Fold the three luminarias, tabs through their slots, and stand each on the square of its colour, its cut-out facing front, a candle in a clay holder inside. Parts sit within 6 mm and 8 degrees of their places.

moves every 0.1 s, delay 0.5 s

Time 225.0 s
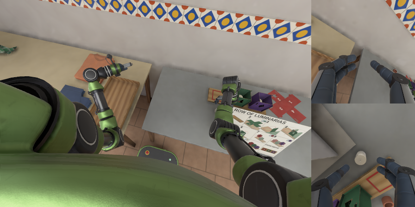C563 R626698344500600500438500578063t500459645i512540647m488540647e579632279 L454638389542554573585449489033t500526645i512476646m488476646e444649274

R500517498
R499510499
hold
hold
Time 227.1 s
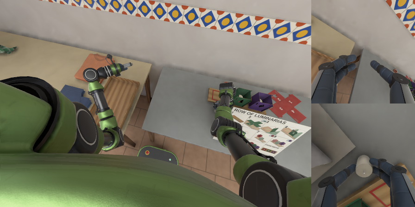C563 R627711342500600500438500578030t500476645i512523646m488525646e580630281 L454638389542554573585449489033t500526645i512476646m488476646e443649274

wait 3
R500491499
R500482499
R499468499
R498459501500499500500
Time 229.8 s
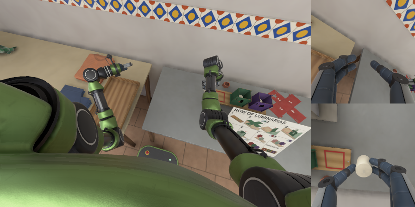C563 R596676374499600496400499502030t500476645i512522646m488525646e565627290 L454638388542554573585449489033t500526645i512476646m488476646e444649274

R496497501
R498498499500497500500
hold
hold
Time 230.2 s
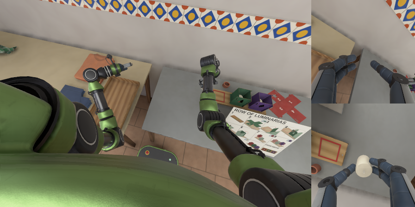C563 R592674376500600496402499482030t500476645i512522646m488525646e563628290 L454638388542554573585449489033t500526645i512476646m488476646e444649274

hold
B500497500
B500488500
B500475499
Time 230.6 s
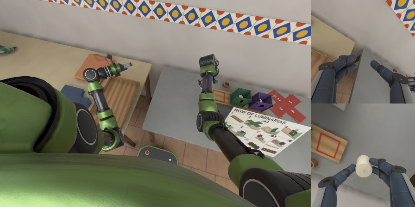C563 R590673377501600496403499474030t500476645i512522646m488525646e563628289 L454638388542554573585449489033t500526645i512476646m488476646e444649274

B499461499
R507500497500500501500 B499450499
B499442499
B499438498
B499437498
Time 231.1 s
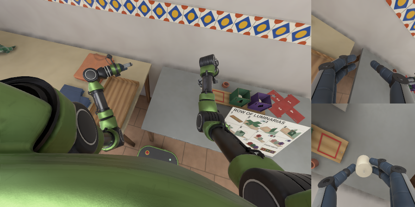C564 R591673376501600496403500474030t500476645i512522646m488525646e564628289 L455639388542554573585448489033t500526645i512476646m488476646e445649274

R497499500 B499438499
B499443499
B499450499
B500460499
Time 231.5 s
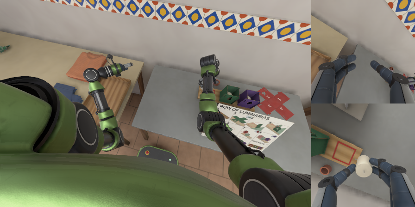C563 R591673376500600495403499474030t500476645i512522646m488525646e560628290 L455638388542554573585449489033t500526645i512476646m488476646e441649275

B500472499
B500485499
B503496500
B510501500
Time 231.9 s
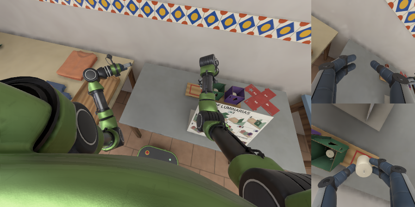C563 R590673377500600495403499474030t500476645i512522646m488525646e559628290 L453638389542554573585449489033t500526645i512476646m488476646e440649275

B520501500
B531500500
L505500502 B540500500
B546499499
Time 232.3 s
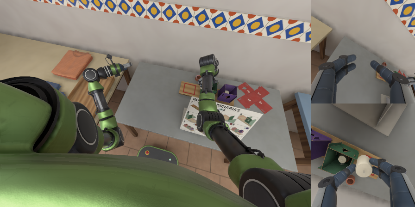C563 R589673377500600496403499474030t500476645i512522646m488525646e560628290 L453638389541554573586449489033t500526645i512476646m488476646e441649275

B550499499
B552500500
B551501500
B548500500
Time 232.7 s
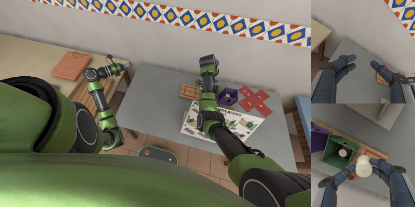C563 R591673378501600496403499474030t500476645i512522646m488525646e564628291 L454638389542553573585449489033t500526645i512476646m488476646e445649276

B544500499
B537500499
B528500500
B518500500
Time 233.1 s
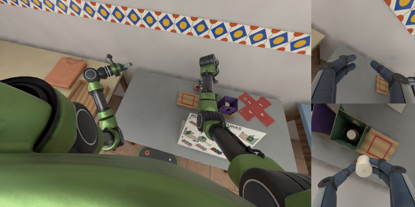C564 R590673377500600495403499474030t500476645i512522646m488525646e562628289 L454638388542554573585449489033t500526645i512476646m488476646e443649273

B509500500
hold
hold
hold
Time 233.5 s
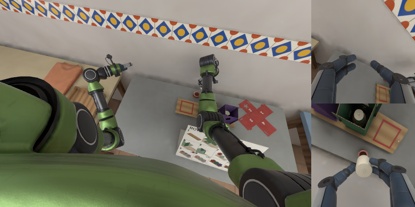C564 R590673376500600495403499474030t500476645i512522646m488525646e562628286 L454638388542554573585449489033t500526645i512476646m488476646e443649271

hold
hold
R500505501500497500500
R499509501501494500500
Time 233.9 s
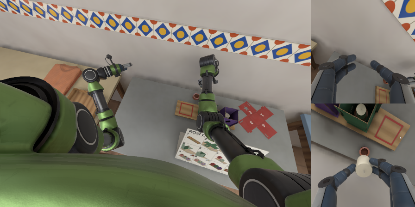C563 R590673376500600495403499474030t500476645i512522646m488525646e563628289 L454638388542554573585449489033t500526645i512476646m488476646e444649274

R497517502501490500500
R496524504501487501500
R494530506502484501500 L500499498
R493534507502482501500
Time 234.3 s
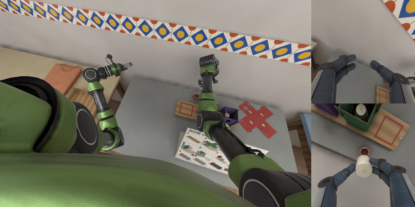C563 R591673377500600495403499474030t500476645i512522646m488525646e563628289 L454638389542554573585449489033t500526645i512476646m488476646e444649274

R491534506503483501500t500507498i500494498m500492498
R490531505503484501500t500508498
R491524503503487501500i500493498m500491498
R493517502502491500500i500494498
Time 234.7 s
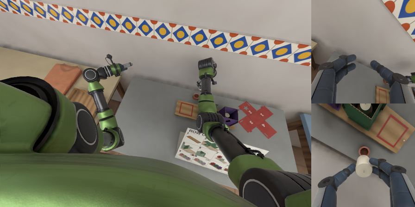C563 R590680378500600496407499463030t500476645i512522646m488525646e563629288 L454638388542554573585449489033t500526645i512476646m488476646e444649274

R496509501502495500500
R499504500501498500500t500505499i500496499m500494498
hold
Rt500506499
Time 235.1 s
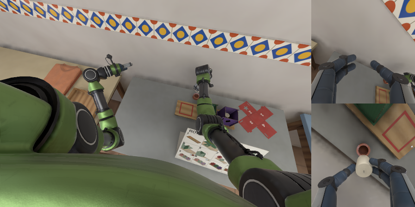C563 R586692381500600499418499443030t500476645i512522646m488524646e562631285 L454638388542554573585449489033t500526645i512476646m488476646e444649274

hold
hold
R505503492
R509507487
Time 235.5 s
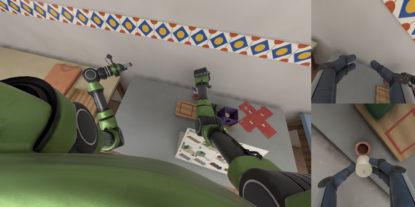C563 R585695382500600500420500440030t500475645i512522646m488524646e562631285 L454638388542554573585449489033t500526645i512476646m488476646e444649274

R511513484
R510516485
R507518490
R504519494
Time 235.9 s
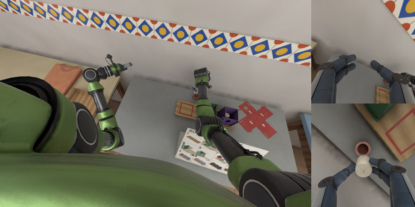C563 R585695381500600500420500440030t500475645i512522646m488524646e562631285 L454638388542554573585449489033t500526645i512476646m488476646e444649274

R501518498
R500517499
R500516499
R500515498
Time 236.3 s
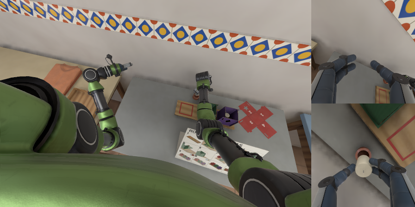C563 R588699377500600500420500440030t500475645i512522646m488524646e562634281 L454638388542554573585449489033t500526645i512476646m488476646e444649274

R500510498
hold
hold
hold
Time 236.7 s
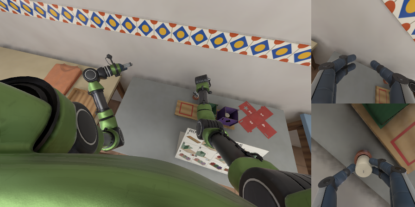C563 R589706376500600500420500440030t500475645i512522646m488524646e563634281 L454638388542554573585449489033t500526645i512476646m488476646e444649274

Rt500505498i500498499m500496499
Rt500502500i500499500m500499500
Rt500499500i500501500m500501500
Rt500497500i500502500m500502500
